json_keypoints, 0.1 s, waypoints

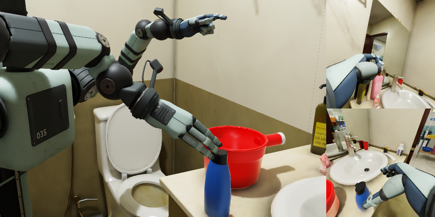R 521 -29 204, 39 59 -70, 83 -56 0, 81, tips 13 -10 103, 18 89 104, 3 90 105, -11 90 102. L 449 339 394, 64 -72 -26, -74 -51 -44, 0, tips 28 -67 79, 24 -93 102, 4 -33 57, -8 -32 50. Camera 673 -631 451, -34 89 -29, 93 36 0
{"right": {"points": [473.5, -99.8, 288.7, 479.0, -0.8, 204.4, 562.6, -56.7, 204.2], "thumb": [12.5, -10.4, 103.3], "index": [17.7, 89.0, 104.3], "middle": [3.3, 89.6, 105.3], "ring": [-10.5, 89.9, 102.2]}, "left": {"points": [371.8, 424.6, 425.9, 441.8, 333.4, 389.9, 456.6, 343.6, 398.6], "thumb": [27.9, -67.0, 79.3], "index": [24.5, -92.9, 101.7], "middle": [4.4, -32.8, 56.7], "ring": [-8.3, -31.5, 50.3]}}

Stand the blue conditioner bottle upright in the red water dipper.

{"right": {"points": [474.9, -97.3, 275.6, 480.9, 2.8, 192.7, 564.3, -53.5, 191.8]}, "left": {"points": [372.2, 424.6, 425.8, 442.2, 333.4, 389.8, 457.1, 343.6, 398.5], "thumb": [27.6, -65.3, 79.6], "index": [24.6, -92.2, 102.0], "middle": [4.4, -33.3, 55.2], "ring": [-8.2, -31.5, 49.9]}}
